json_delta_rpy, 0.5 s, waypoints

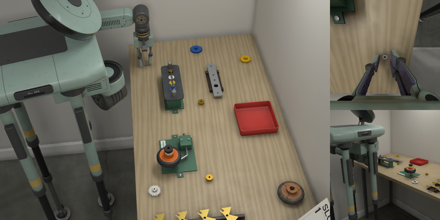R 440 270 30, 0 0 -100, -98 21 0, 28. Base. Camera 122 -1267 1337, 17 67 -72, 96 -29 -4

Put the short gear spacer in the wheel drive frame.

{"arm": {"position": {"x": 0.6, "y": -0.4, "z": -11.2}, "rotation": {"roll": 0.1, "pitch": 0.0, "yaw": 0.0}}, "base": {"forward": -0.2, "left": -0.8, "turn_left": 0.0}}
